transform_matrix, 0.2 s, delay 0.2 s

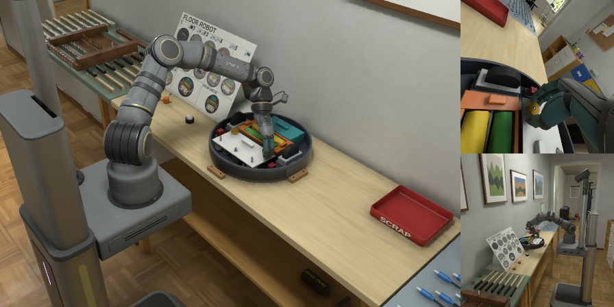R 471 -82 69, 1 -1 -100, -60 -80 0, 25, tips 10 21 104, 21 57 105, 4 59 105. Base. Camera -392 -913 922, 53 61 -59, 76 -65 1
matrix: 0.801 -0.598 0.006 0.471 -0.598 -0.801 -0.005 -0.082 0.008 0.000 -1.000 0.069; gripper: 0.025; thumb: 0.010 0.021 0.104; index: 0.021 0.057 0.105; middle: 0.004 0.059 0.105
base: 0.000 0.000 0.000

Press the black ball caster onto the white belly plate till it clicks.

matrix: 0.801 -0.598 0.006 0.471 -0.598 -0.801 -0.005 -0.081 0.007 0.001 -1.000 0.070; gripper: 0.031; thumb: 0.012 0.017 0.105; index: 0.020 0.062 0.105; middle: 0.005 0.062 0.105
